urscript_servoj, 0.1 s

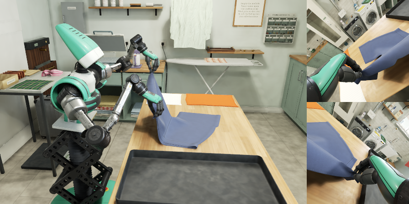R joints 57 40 -27 125 41 -108 43, 489 -179 327, 7 0 -100, 100 0 7, 1, tips 16 41 125, 22 58 126, 5 57 126, -13 51 121, -28 53 109. L joints 96 61 -45 119 81 -104 46, 434 223 457, 0 0 -100, -100 9 0, 0, tips 14 -42 125, 20 -56 127, 5 -54 126, -13 -47 121, -28 -48 109. Torso joints 239. Base. Camera 576 -1417 879, -8 93 -37, 100 8 0
servoj([0.9896, 0.6930, -0.4697, 2.1796, 0.7218, -1.8832, 0.7483]) # right
rq_move(251) # right
set_thumb([0.016, 0.041, 0.125]) # right
set_index([0.022, 0.058, 0.126]) # right
set_middle([0.005, 0.057, 0.126]) # right
set_ring([-0.013, 0.051, 0.121]) # right
set_little([-0.028, 0.053, 0.109]) # right
servoj([1.6796, 1.0708, -0.7921, 2.0779, 1.4204, -1.8224, 0.7967]) # left
rq_move(255) # left
set_thumb([0.014, -0.042, 0.125]) # left
set_index([0.020, -0.056, 0.127]) # left
set_middle([0.005, -0.054, 0.126]) # left
set_ring([-0.013, -0.047, 0.121]) # left
set_little([-0.028, -0.048, 0.109]) # left
set_torso([0.239])
set_base([0.000, 0.000, 0.0000])

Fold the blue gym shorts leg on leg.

servoj([0.9897, 0.6938, -0.4681, 2.1817, 0.7233, -1.8852, 0.7484]) # right
rq_move(255) # right
set_thumb([0.019, 0.075, 0.108]) # right
set_index([0.020, 0.040, 0.118]) # right
set_middle([0.005, 0.047, 0.121]) # right
set_ring([-0.012, 0.051, 0.121]) # right
servoj([1.6812, 1.0709, -0.7908, 2.0785, 1.4227, -1.8250, 0.7971]) # left
set_thumb([0.019, -0.077, 0.107]) # left
set_index([0.020, -0.033, 0.117]) # left
set_middle([0.005, -0.043, 0.121]) # left
set_little([-0.028, -0.049, 0.109]) # left
set_base([0.026, 0.000, 0.0016])
